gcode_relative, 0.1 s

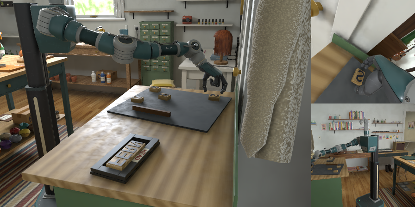R 786 -200 57, 3 -1 -100, 89 -44 4, 62, tips 15 8 124, 24 85 125, 6 86 126, -10 41 66, -21 39 59. Base. Camera 428 -1354 429, 6 93 -35, 100 -7 -1

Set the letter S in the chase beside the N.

G91 G1 X1.3 Y-3.3 Z-6.0 A0.0 B0.0 C0.0 S63.1
